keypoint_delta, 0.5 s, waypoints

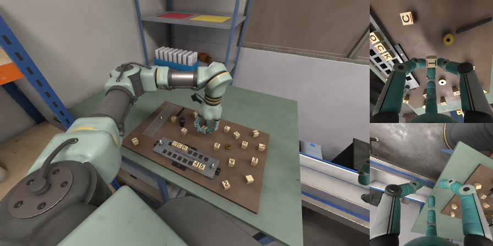R 444 353 137, 0 100 0, -82 0 57, 38, tips 0 -27 147, 23 14 147, -23 14 147. L 91 453 441, -4 100 4, 33 -3 94, 14, tips 0 21 147, 16 -10 147, -5 -3 145. Base. Head 38 43. Camera 1437, 0 69 73, 100 0 0

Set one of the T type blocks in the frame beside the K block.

R500501500504500497497500502i500500500m500500500 L447518413477500489500500513t500498499i497503498m501501499 B500500500
